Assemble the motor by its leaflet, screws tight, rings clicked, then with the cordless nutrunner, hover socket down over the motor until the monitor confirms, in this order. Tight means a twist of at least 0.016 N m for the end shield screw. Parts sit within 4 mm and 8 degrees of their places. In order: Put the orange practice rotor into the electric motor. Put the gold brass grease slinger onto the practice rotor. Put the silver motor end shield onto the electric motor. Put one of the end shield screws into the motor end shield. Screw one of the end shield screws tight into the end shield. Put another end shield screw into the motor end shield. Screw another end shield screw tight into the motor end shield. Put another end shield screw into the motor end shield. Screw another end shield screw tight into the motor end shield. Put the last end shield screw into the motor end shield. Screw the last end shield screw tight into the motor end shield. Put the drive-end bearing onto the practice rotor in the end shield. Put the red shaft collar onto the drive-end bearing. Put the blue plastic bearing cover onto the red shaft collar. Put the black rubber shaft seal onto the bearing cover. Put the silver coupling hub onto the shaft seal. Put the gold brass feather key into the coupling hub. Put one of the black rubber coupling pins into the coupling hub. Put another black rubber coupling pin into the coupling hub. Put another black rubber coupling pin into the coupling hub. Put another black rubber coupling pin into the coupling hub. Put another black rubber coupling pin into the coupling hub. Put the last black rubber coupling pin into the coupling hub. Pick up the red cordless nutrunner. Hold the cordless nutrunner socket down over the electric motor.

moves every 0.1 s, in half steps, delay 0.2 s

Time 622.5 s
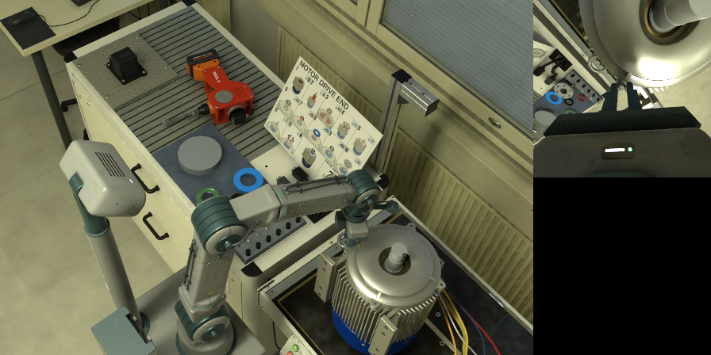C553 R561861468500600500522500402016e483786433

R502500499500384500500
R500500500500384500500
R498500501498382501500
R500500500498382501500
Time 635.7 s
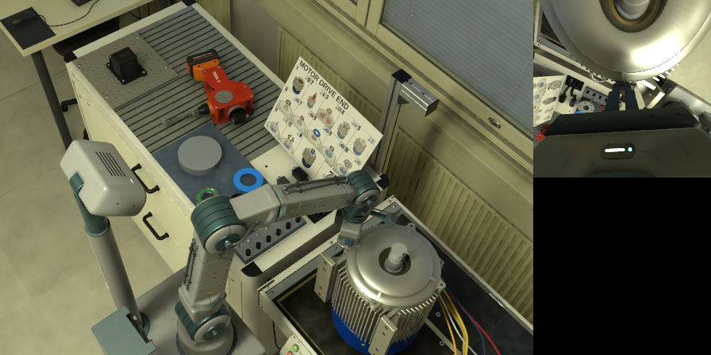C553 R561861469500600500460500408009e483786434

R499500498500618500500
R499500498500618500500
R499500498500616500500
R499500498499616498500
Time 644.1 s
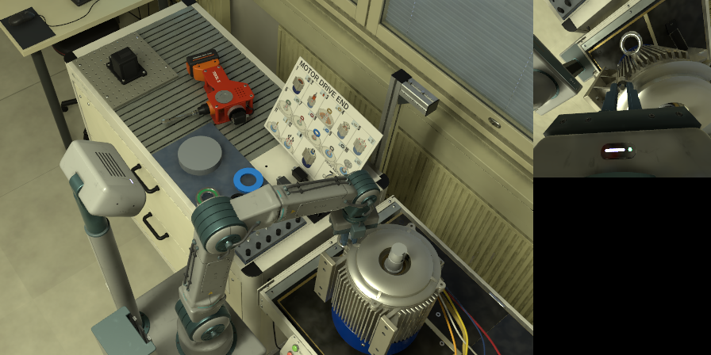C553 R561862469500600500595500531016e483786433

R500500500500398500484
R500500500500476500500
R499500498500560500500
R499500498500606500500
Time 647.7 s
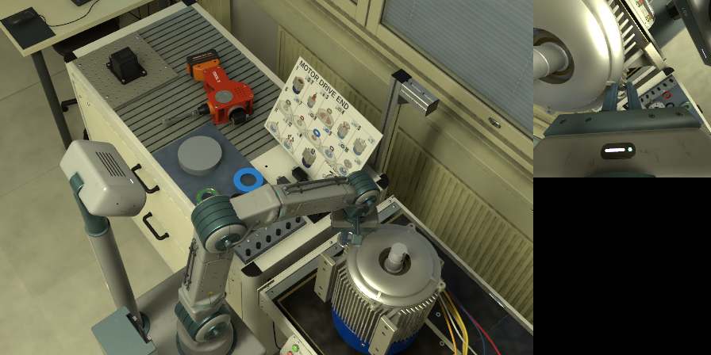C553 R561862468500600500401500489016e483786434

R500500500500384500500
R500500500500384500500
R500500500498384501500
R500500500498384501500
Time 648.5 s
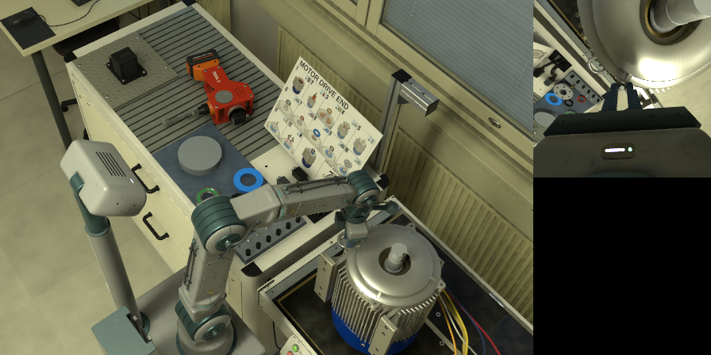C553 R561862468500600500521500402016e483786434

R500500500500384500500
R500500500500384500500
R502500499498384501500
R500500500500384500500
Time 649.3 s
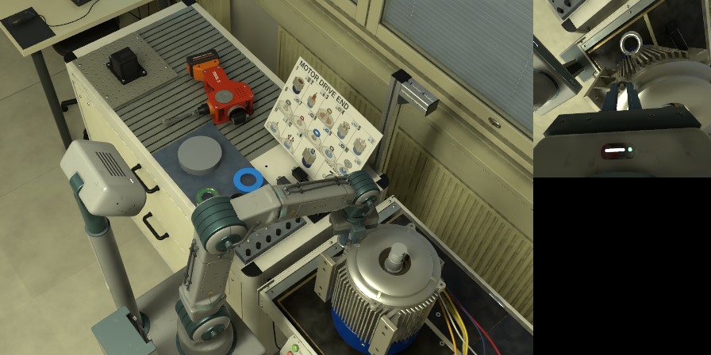C553 R561862468500600500595500531016e483786433

R500500500500398500484
R500500500500476500500
R499500498500562500500
R499500498500608500500
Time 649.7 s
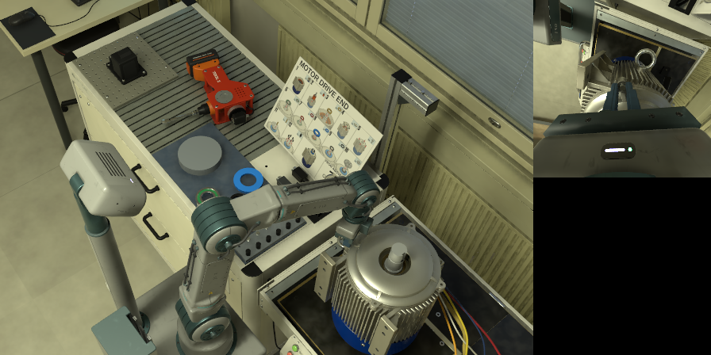C553 R561862469500600500543500590010e483786433

R499500498500616500500
R499500498500616500500
R499500498500616500500
R499500498500618500500
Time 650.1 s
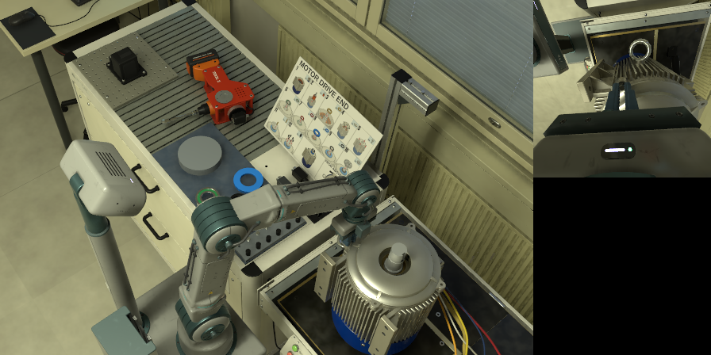C553 R561862469500600500586500550009e483786433

R499500498500618500500
R499500498500616500500
R499500498500616500500
R499500498500618500500
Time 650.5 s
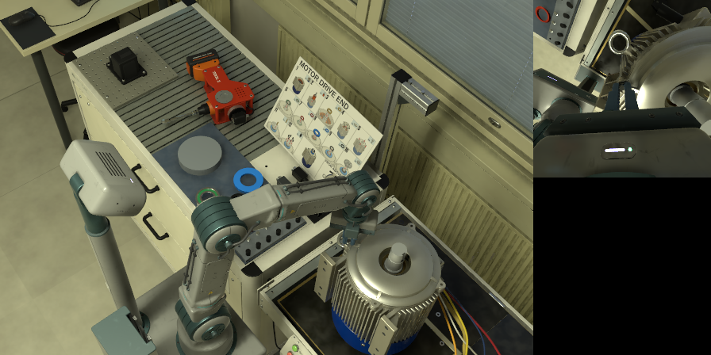C553 R561862469500600500595500469009e483786433

R499500498500618500500
R499500498500616500500
R499500498499616498500
R499500498499616498500
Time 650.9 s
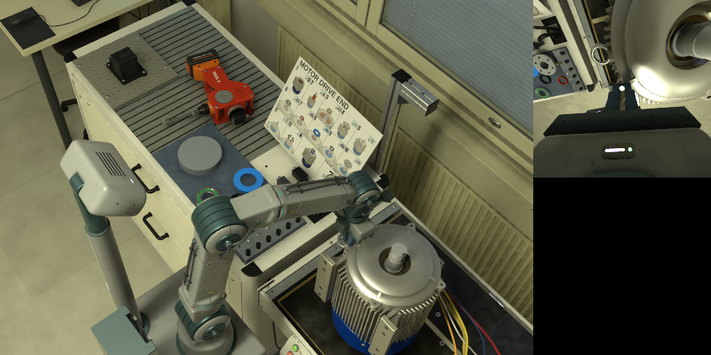C553 R561862469500600500541500409009e483786434

R499500498500618500500
R499500498500618500500
R499500498500616500500
R499500498500616500500
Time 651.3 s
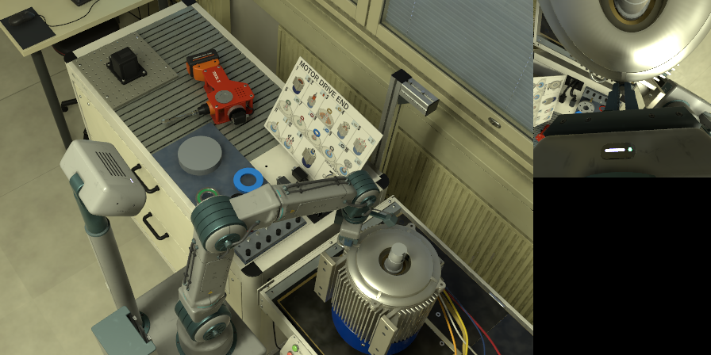C553 R561862469500600500460500408009e483786434

R499500498500616500500
R499500498500618500500
R499500498499618498500
R499500498500616500500
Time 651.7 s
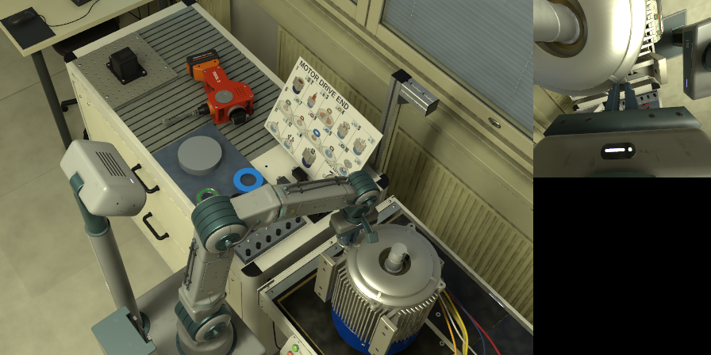C553 R561862469500600501405500468009e483786434

R499500498500608500500
R499500498500570500500
R499500498498528499500
hold
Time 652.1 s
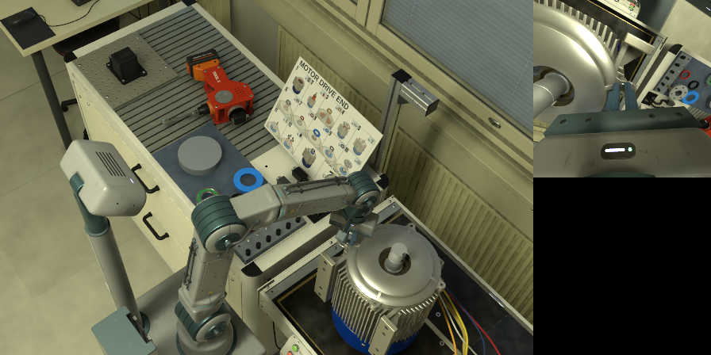C553 R561862469500600501412499548009e483786434

R499500498500500500500
hold
hold
R499500498498454501510
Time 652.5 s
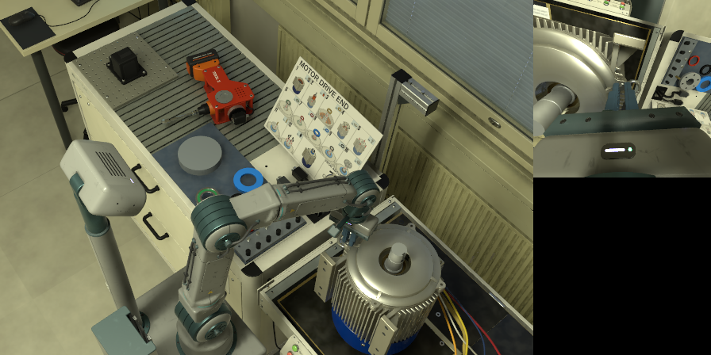C553 R561862469500600500419500558009e483786434

R499500498498408501507
R499500498500384500500
R502502499501382502500
R502500501501382502500
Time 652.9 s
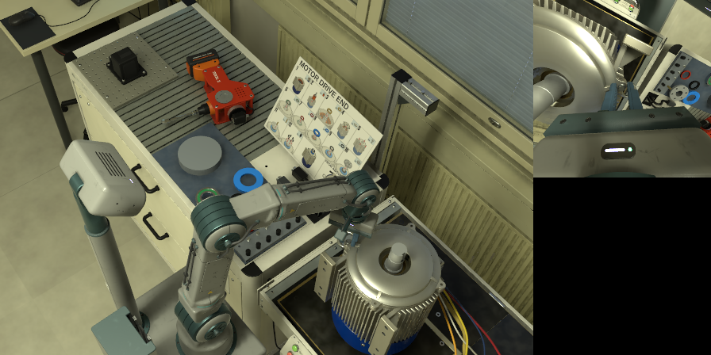C553 R561862468500600500405500531017e483786434

R501500502500382500500
R500500500500384500500
R499500498500384500500
R500500500498384501500
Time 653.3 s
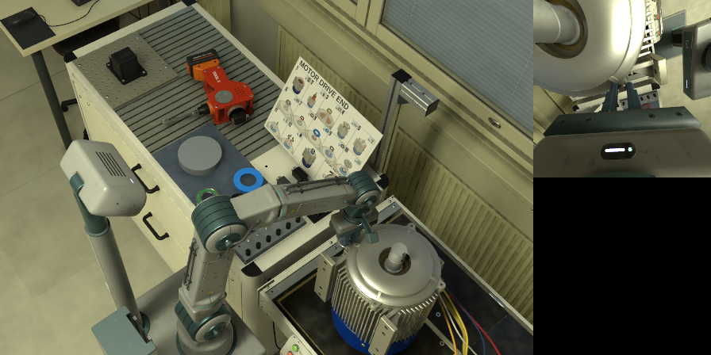C553 R561862469500600500414500449016e483786434

R501500502498382501500
R500500500501382502500
R500500500501384502500
R500500500500384500500
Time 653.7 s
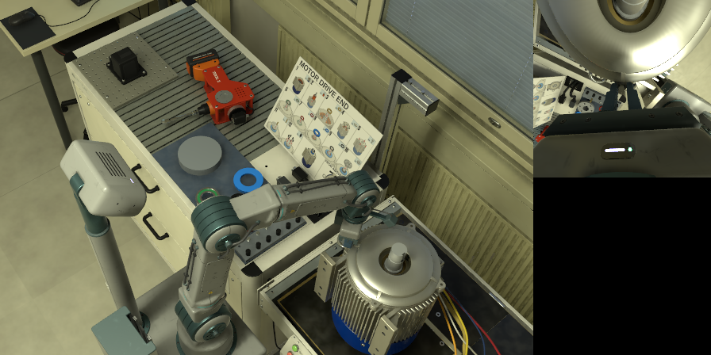C553 R561862468500600500480500402016e483786434

R502500499500384500500
R502502499500384500500
R500502500500382500500
R501500502500382500500
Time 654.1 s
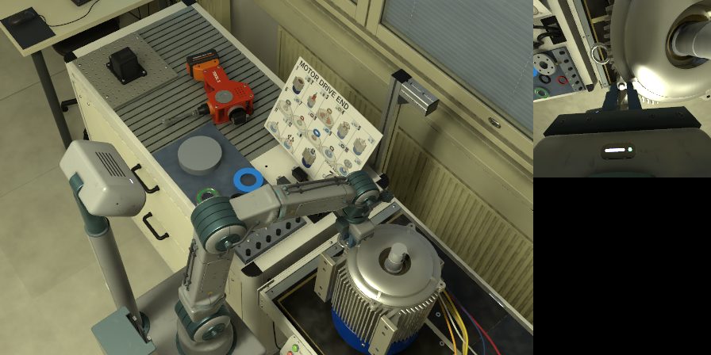C553 R561862468500600500559500419016e483786434

R501500502500384500500
R502502501498384501500
R500502500500382500500
R500500500500382500500
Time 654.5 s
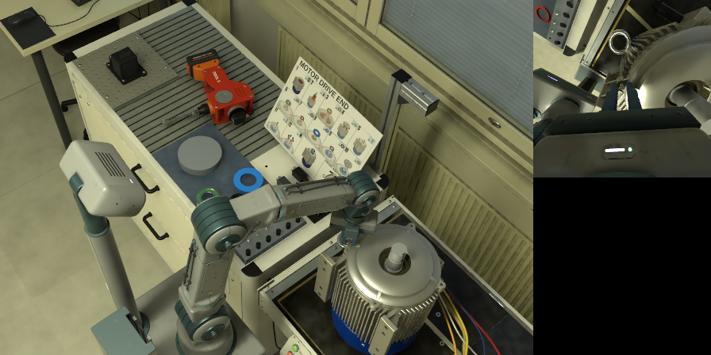C553 R561862468500600500599500490016e483786433

R500498500500384500500
R500500500500384500500
R500500500500398500484
R500500500500476500500
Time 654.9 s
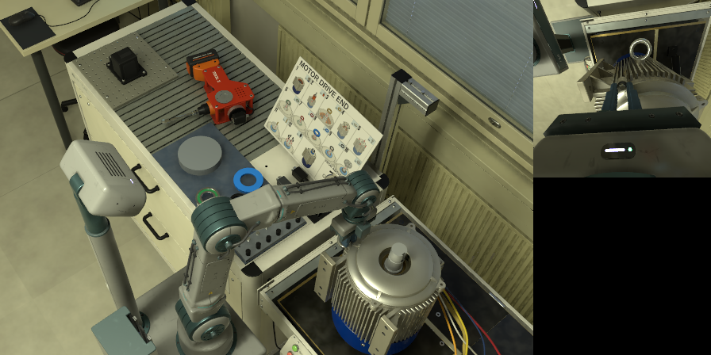C553 R561862468500600500574500567016e483786433

R500500500500562500500
R500500500500608500500
R500500500500616500500
R499500498500616500500
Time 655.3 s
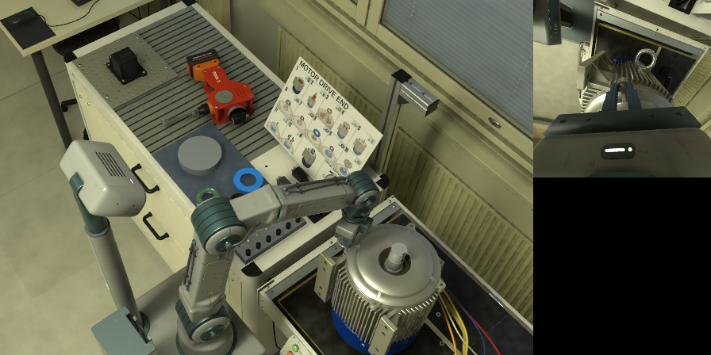C553 R561862468500600500559500581016e483786433

R499500498500616500500
R499500498500616500500
R499500498500616500500
R499500498500618500500
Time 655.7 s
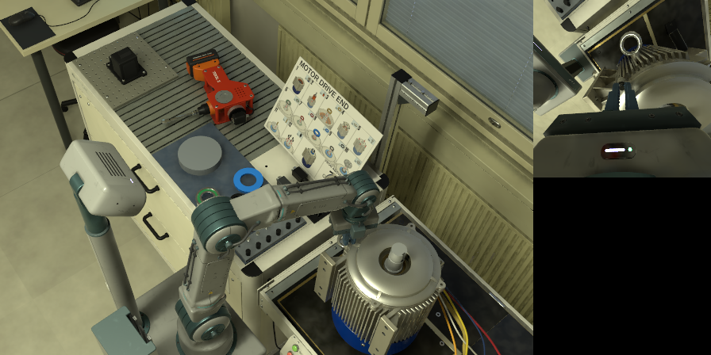C553 R561862469500600500599500511009e483786433

R499500498500618500500
R499500498500616500500
R499500498500616500500
R499500498500618500500
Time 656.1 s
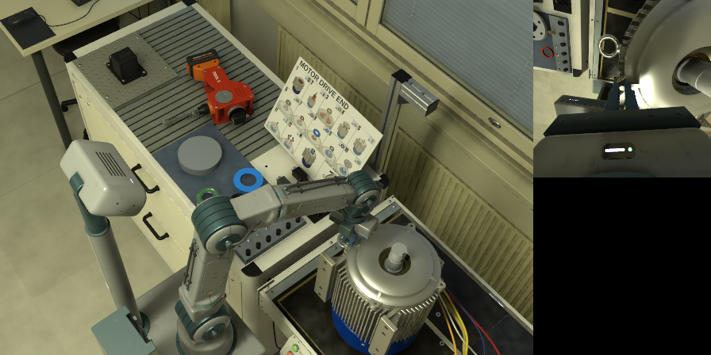C553 R561862469500600500575500433009e483786434

R499500498499618498500
R499500498499616498500
R499500498500616500500
R499500498500616500500
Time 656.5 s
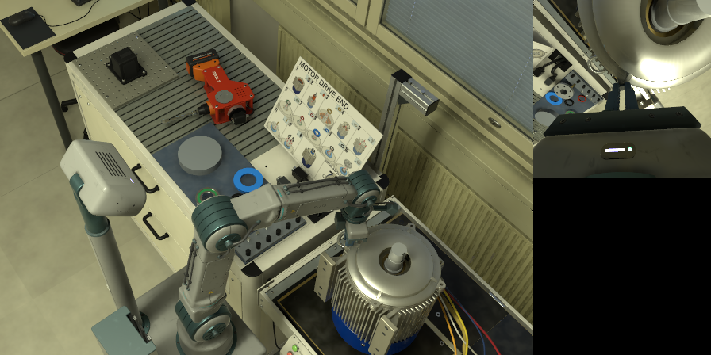C553 R561862469500600500500500400009e483786434

R499498498499618498500
R499498498499618498500
R499498498500616500500
R499498498500616500500
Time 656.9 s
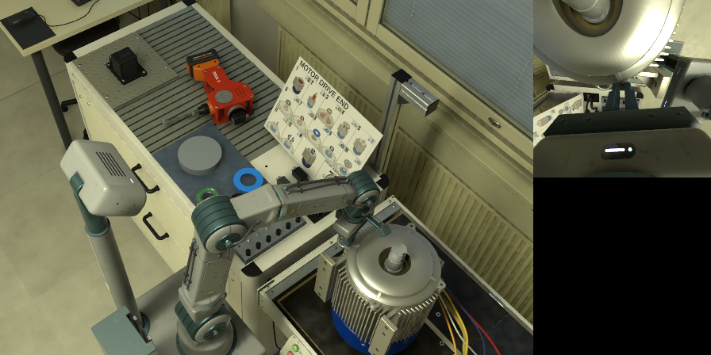C553 R561862469500600500426500433009e483786434

R499498498499616498500
R499498498499618498500
R499498498500610500500
R499498498500570500500
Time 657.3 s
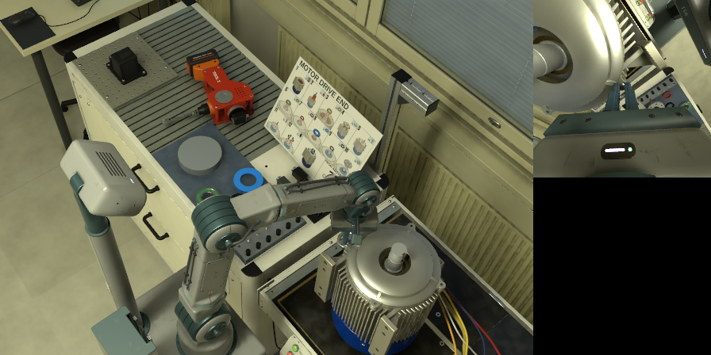C553 R561862469500600500400500509009e483786434

R499498498500528500500
hold
hold
R499498498500452500510
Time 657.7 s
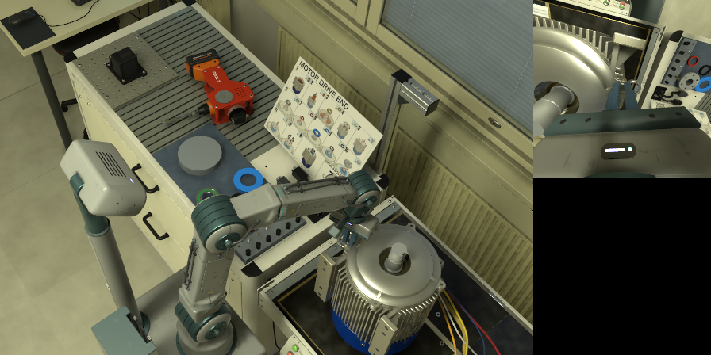C553 R561862469500600501419500558009e483787434

R499498498500406500507
R503500497499384498500
R502502501500384500500
R501502502500384500500
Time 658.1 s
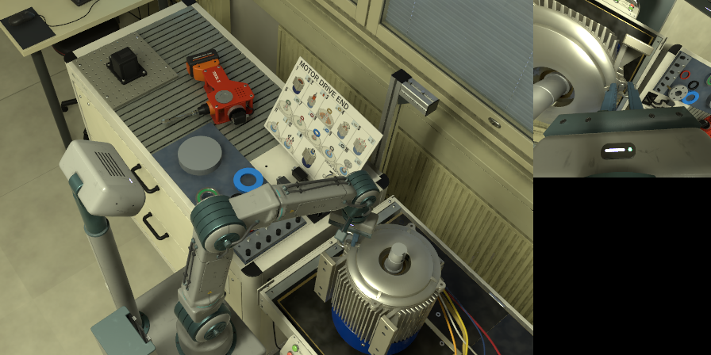C553 R561862468500600501405500530018e483786434

R500502500498384501500
R499500498498382501500
R500498500501382502500
R501500502501384502500
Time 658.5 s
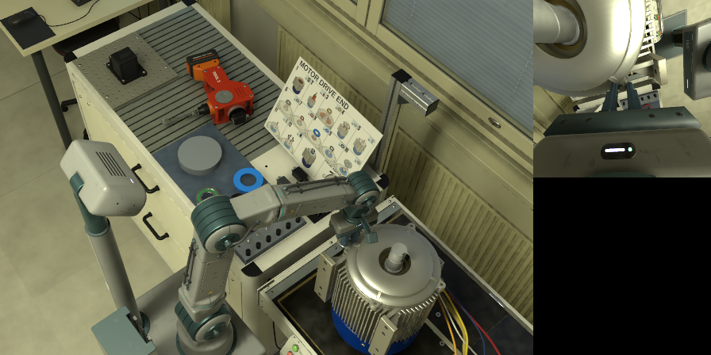C553 R561862468500600500414500450016e483786434

R500500500500384500500
R500500500500384500500
R500500500500384500500
R500500500498382501500
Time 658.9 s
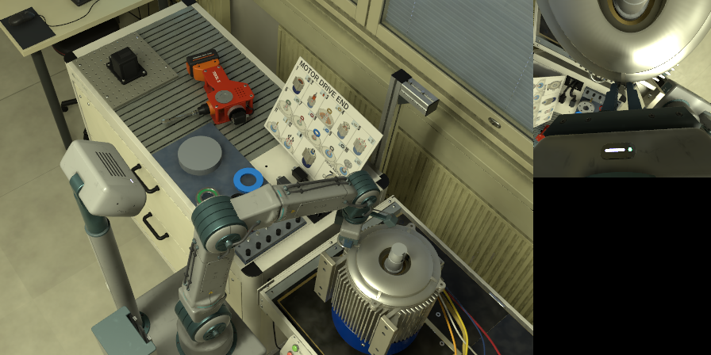C553 R561862468500600500480500402016e483786434

R502500499498382501500
R502502501501384502500
R501502502501384502500
R500500500500384500500
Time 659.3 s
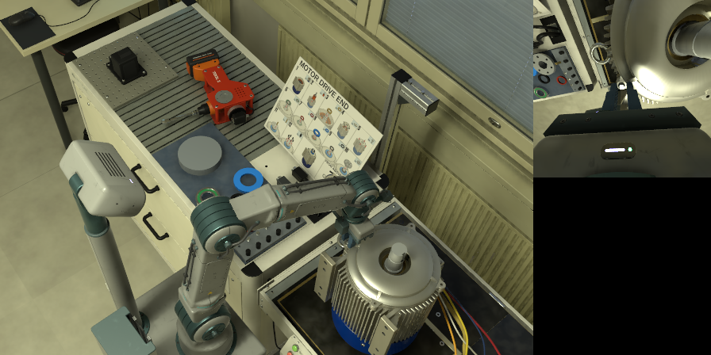C553 R561862468500600500559500420016e483786434

R502500499500382500500
R502500499500382500500
R501502502500384500500
R501502502500384500500
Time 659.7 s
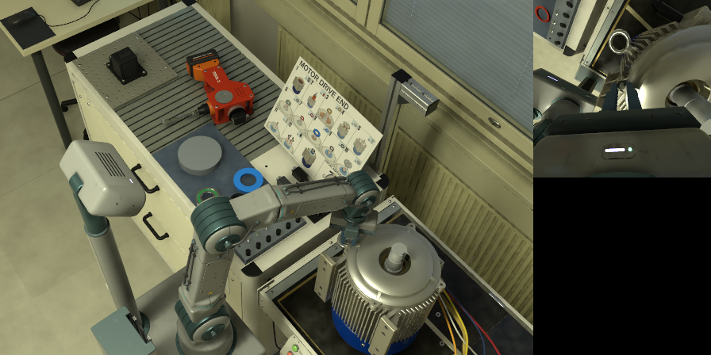C553 R561862468500600500599500490016e483786433

R500500500498384501500
R499498498498382501500
R500500500500398500484
R500500500500476500500
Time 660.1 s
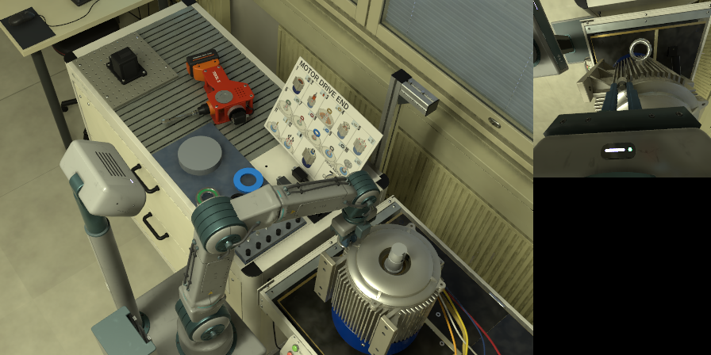C553 R561862468500600500574500567016e483787433

R499500498500562500500
R499500498500608500500
R499500498500616500500
R499500498500616500500
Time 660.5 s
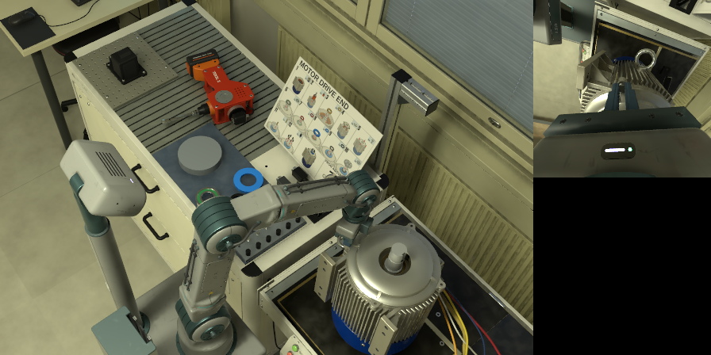C553 R561862469500600500558500581010e483786433

R499500498499618498500
R499500498499618498500
R499500498500616500500
R499500498500616500500
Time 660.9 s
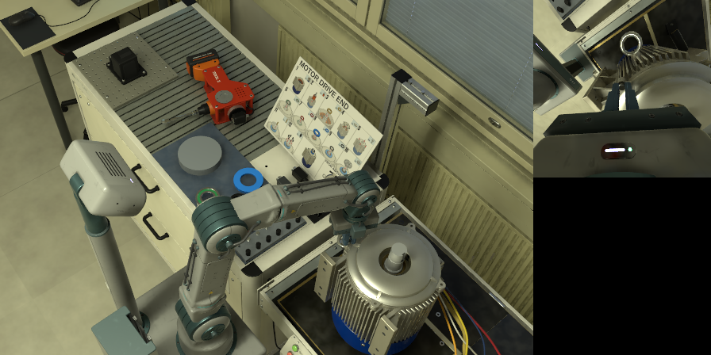C553 R561862469500600500599500511010e483786433

R499500498499618498500
R499500498499618498500
R499500498500616500500
R499500498500616500500
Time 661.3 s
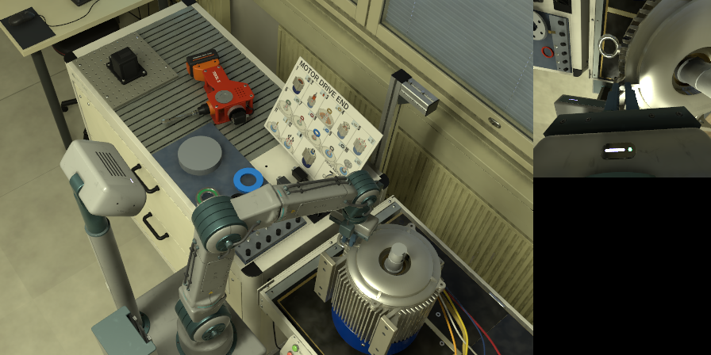C553 R561862469500600500575500433010e483786434

R499500498500616500500
R499500498500618500500
R499500498500618500500
R499498498499616498500
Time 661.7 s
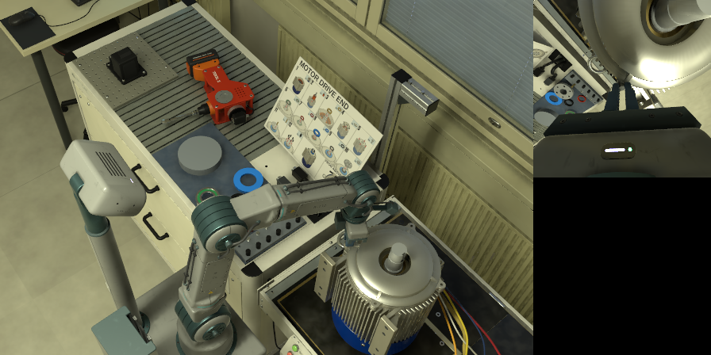C553 R561862469500600500501500400010e483786434

R499498498499616498500
R499498498500616500500
R499498498500618500500
R499498498500618500500
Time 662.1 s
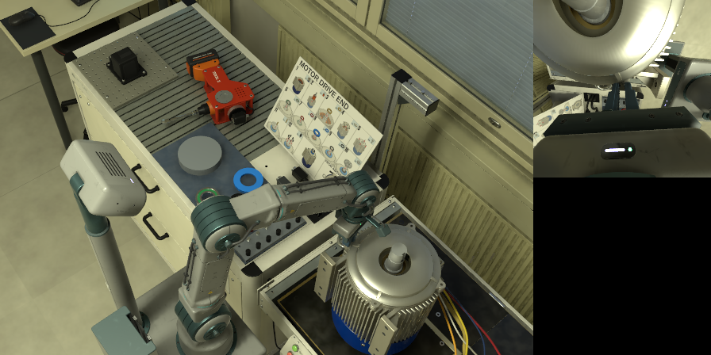C553 R561862469500600500426500432010e483786434

R499498498500616500500
R499498498500616500500
R499498498499610498500
R499498498499570498500
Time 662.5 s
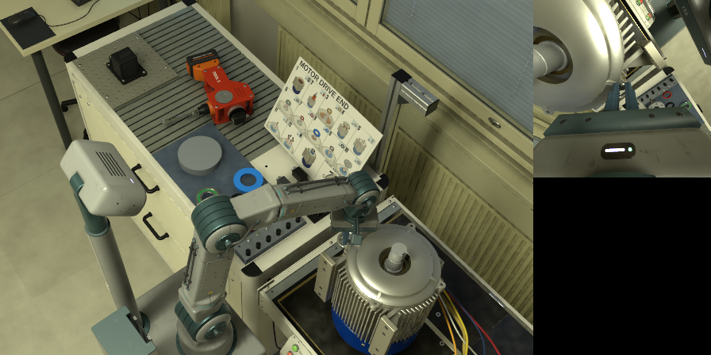C553 R561862469500600501400500510010e483786434

R499498498500528500500
hold
hold
R499498498498454501510
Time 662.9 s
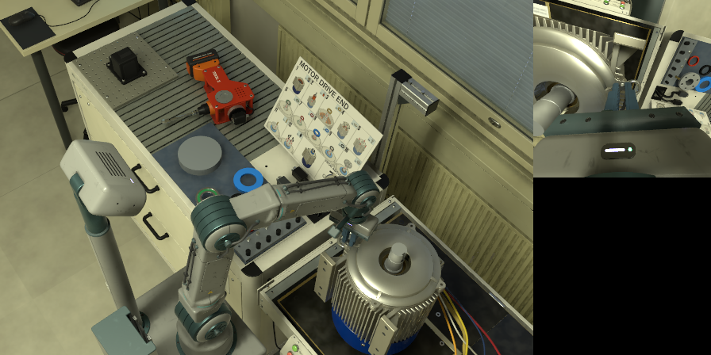C553 R561862469500600501419500558010e483786434

R499498498498406501506
R499498498500384500500
R504502499501384502500
R501502502500384500500
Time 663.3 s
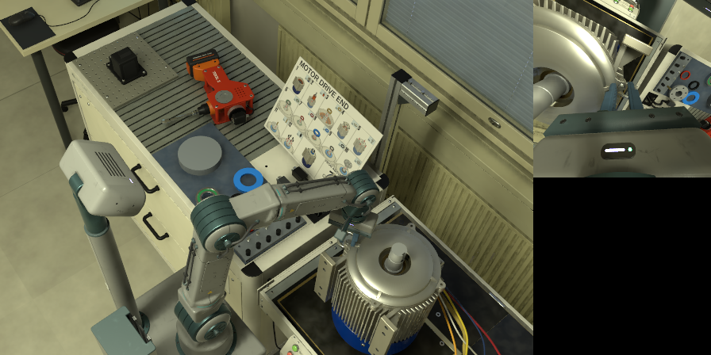C553 R561862468500600500405500530016e483786434

R501502502500384500500
R500500500500384500500
R500498500501384502500
R500500500499382502500
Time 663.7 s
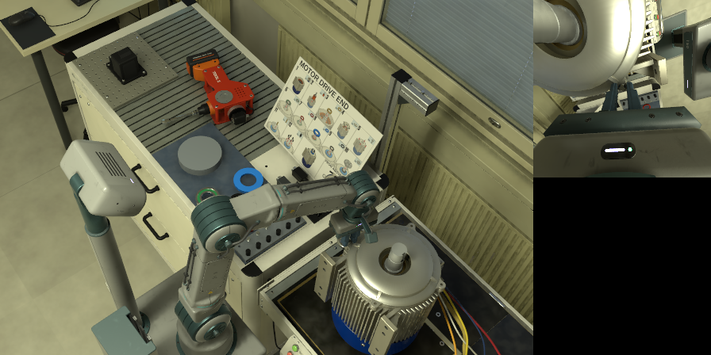C553 R561862468500600500413500450016e483786434

R500500500498382501500
R500500500500384500500
R500500500500384500500
R500500500500384500500
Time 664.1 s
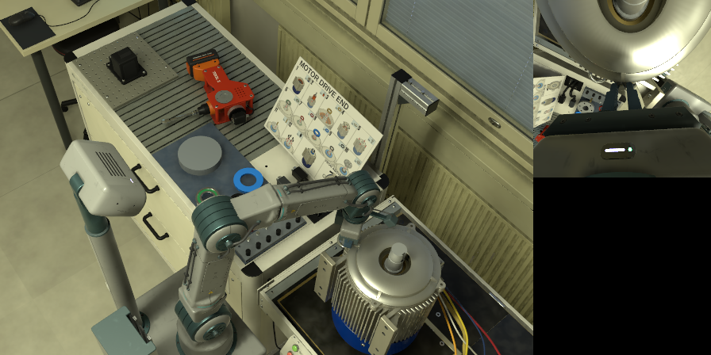C553 R561862468500600500480500402016e483787434

R502500499500384500500
R502502499501384502500
R501502502499384502500
R501500502498384501500
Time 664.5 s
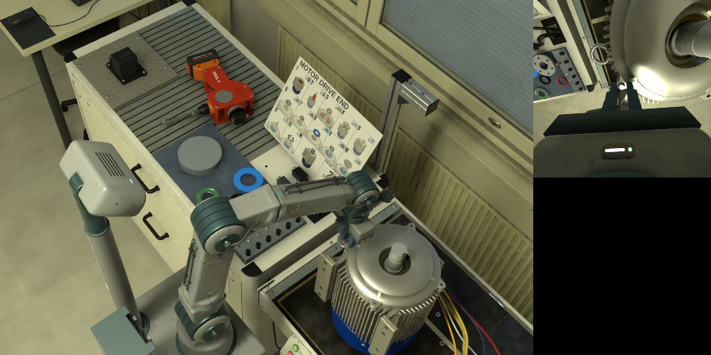C553 R561862468500600500559500419016e483786433

R501500502500382500500
R502500499500382500500
R500502500500384500500
R500500500500384500500
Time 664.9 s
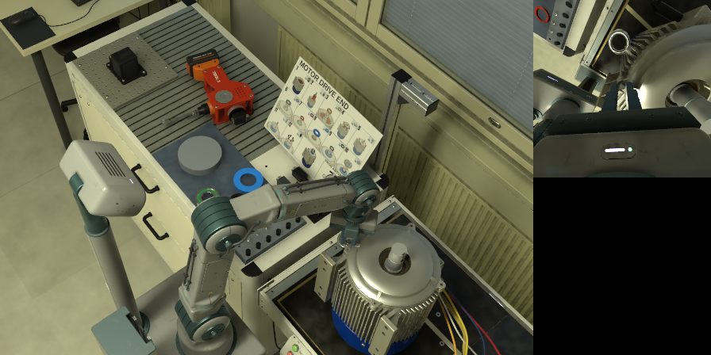C553 R561862468500600500599500489016e483786433

R500500500500384500500
R500500500500384500500
R500500500498384501500
R500500500498384501500
